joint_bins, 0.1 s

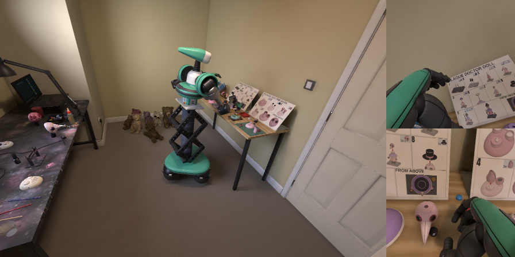R joints 40 11 -46 79 5 -60 84, 614 7 52, 20 45 -87, 90 -43 -1, 17, tips 16 24 106, 17 69 108, 6 44 74, -10 41 66, -22 39 59. L joints -15 53 26 136 39 -42 39, 490 306 316, 63 -23 -74, -77 -9 -63, 96, tips 15 12 123, 21 -106 124, 4 -106 125, -13 -107 122, -28 -104 102. Torso joints 284. Base. Camera -687 -1365 782, 41 76 -50, 90 -44 6

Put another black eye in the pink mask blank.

128 127 128 127 128 128 128 46 128 128 128 128 128 128 128 128 128 128 128 128 128 128 128 128 128 128 128 128 128 128 255 128 128 128 128 128 128 128 128 128 128 128 128 128 128 128 128 128 128 128
